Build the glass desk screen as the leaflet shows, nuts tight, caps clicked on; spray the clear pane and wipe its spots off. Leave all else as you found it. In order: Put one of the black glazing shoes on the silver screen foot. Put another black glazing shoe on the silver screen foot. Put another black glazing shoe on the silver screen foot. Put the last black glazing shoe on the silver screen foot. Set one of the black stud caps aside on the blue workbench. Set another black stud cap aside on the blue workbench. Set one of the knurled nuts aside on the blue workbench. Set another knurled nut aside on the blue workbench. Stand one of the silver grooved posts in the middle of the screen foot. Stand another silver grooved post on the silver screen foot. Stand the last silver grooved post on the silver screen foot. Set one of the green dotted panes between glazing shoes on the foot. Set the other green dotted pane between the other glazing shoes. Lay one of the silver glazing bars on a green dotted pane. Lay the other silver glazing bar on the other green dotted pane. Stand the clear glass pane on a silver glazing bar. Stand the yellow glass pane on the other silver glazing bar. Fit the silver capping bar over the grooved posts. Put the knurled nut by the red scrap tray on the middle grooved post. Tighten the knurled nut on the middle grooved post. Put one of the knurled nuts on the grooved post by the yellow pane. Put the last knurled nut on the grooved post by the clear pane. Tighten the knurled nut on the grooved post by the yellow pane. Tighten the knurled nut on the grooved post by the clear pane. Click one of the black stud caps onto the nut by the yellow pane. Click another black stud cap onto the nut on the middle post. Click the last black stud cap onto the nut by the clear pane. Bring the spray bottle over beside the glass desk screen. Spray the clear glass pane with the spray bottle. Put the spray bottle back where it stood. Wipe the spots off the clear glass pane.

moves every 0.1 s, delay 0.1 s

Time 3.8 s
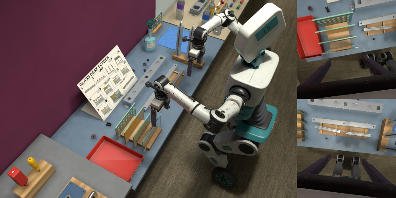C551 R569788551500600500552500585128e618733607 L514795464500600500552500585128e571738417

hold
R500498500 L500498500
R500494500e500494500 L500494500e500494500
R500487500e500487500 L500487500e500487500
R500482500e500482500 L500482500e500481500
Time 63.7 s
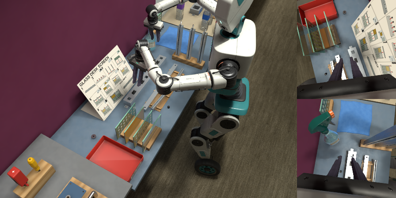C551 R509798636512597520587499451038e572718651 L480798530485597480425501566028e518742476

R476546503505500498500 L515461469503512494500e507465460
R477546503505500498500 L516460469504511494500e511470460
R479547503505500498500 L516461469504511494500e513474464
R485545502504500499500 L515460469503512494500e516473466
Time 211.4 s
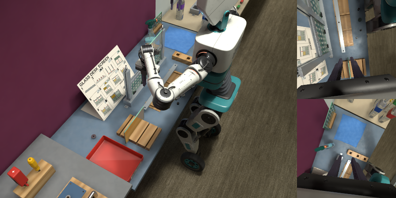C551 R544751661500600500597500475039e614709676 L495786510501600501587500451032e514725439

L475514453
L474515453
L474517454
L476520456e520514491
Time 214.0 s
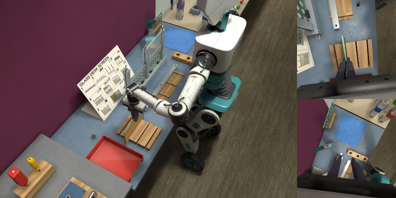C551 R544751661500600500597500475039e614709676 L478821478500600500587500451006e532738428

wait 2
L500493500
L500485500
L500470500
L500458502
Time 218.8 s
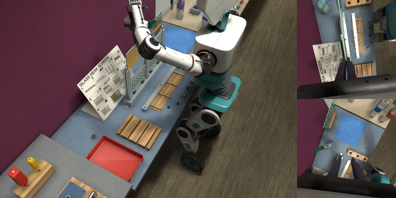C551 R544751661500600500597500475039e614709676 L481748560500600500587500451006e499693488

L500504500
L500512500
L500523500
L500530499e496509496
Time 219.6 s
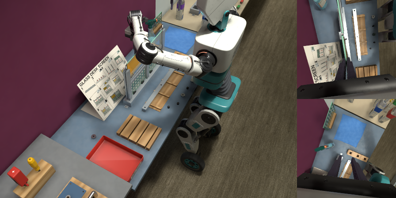C551 R544751661500600500597500475039e614709676 L481770559500600500587500451006e496701486

L500519500e497507500
L501511500e498504500
L501507500e499502500
L500506500e499502501
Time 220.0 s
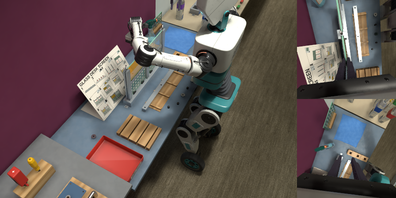C551 R544751661500600500597500475039e614709676 L481776559500600500587500451006e495703486

L500504500e499502500
L500503500e499501500
hold
hold
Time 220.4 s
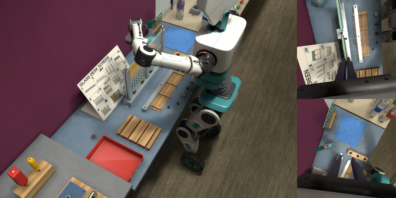C551 R544751661500600500597500475039e614709676 L481778560500600500587500451006e494704486

hold
L500499500
hold
hold
hold
L500500500500500500516
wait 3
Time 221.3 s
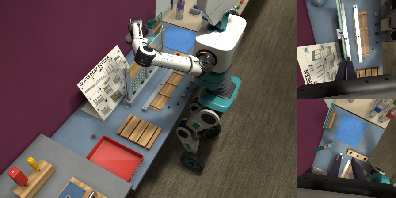C551 R544751661500600500597500475039e614709676 L481778560500600500587500451013e494704486

hold
hold
L500498500
L500493500
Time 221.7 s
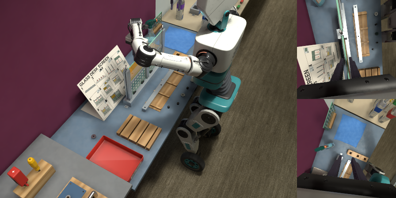C551 R544751661500600500597500475039e614709676 L481778559500600500587500451022e494704486

L501483500
L502468500
L509468501500500500526
L525490505e504490502
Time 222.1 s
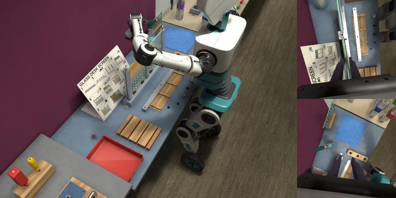C551 R544751661500600500597500475039e614709676 L482768560500600500587500451022e495701486

L537515508e502494505
L541530509
L539537508
L538540507
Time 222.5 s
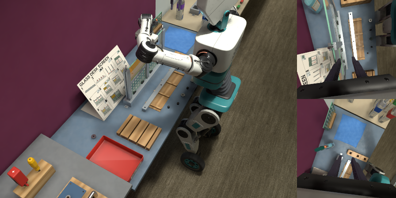C551 R545751661500600500597500475039e614709676 L497775563499600500587500451048e496699488

L537541507
L534543507e495509521
L530545506e495511524
L525548505e494516525
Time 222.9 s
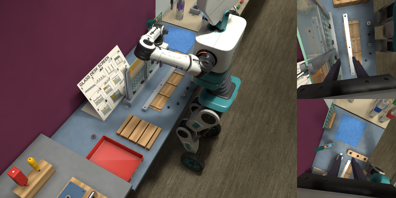C551 R544751661500600500597500475039e614709676 L514796566499600499587500451048e493704499

L519551504e493521524
L511553502e493526520
L505552501e494528517
L501549500e496528515
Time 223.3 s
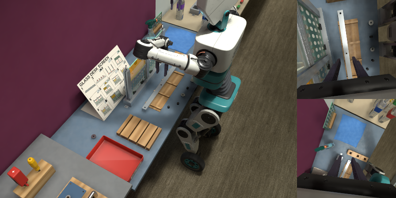C551 R544751661500600500597500475039e614709676 L520819567500600499587500451048e490715509

L500542500
L500529500
L500516500
hold
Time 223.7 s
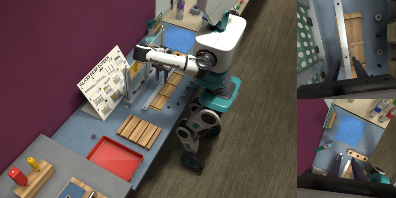C551 R544751661500600500597500475039e614709676 L520833567500600500587500451048e490724513

L500501500
L500500500
hold
L500502500
L500506500
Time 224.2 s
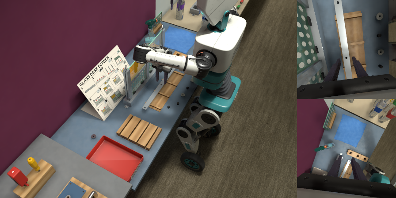C551 R544751661500600500597500475039e614709676 L520834567500600500587500451048e489724513

L500511500
L500518501
L500520501e499518502
L500516500e498518497
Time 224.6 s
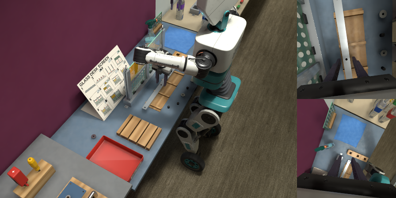C551 R544751661500600500597500475039e614709676 L520840567500600500587500451048e489727514

L499510500e499513497
L500505500e500507498
hold
hold
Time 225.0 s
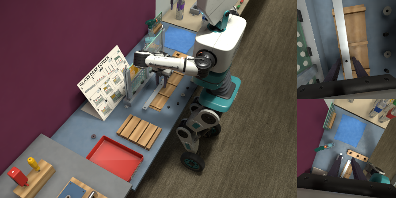C551 R544751661500600500597500475039e614709676 L520843567500600500587500451048e489733513

L500500500500500500460
L499500500500500500460
L500500500500500500460
L500500500500500500462
hold
